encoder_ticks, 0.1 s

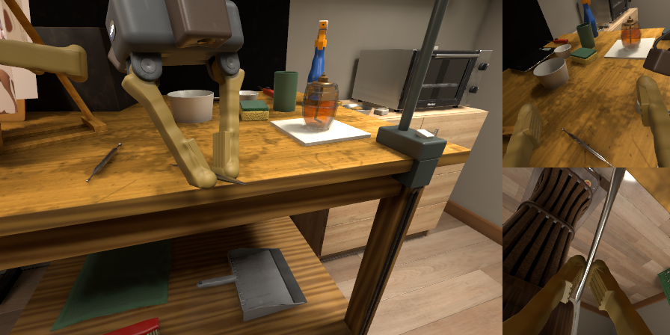R joints 127 6 51 102 -40 -68 43, 351 -44 64, -30 -13 -95, 37 -93 0, 4. L joints 78 63 94 127 33 15 49, 491 101 141, 60 -77 -22, -79 -61 0, 100. Torso joints 378. Camera 177 -26 152, 86 -25 -45, -28 -96 1
3489,2119,2630,3212,1596,1269,2534,4,2931,2770,3115,3488,2419,2214,2605,100,378

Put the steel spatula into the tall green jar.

3512,2125,2642,3220,1614,1253,2536,0,2931,2770,3115,3488,2419,2213,2605,100,378
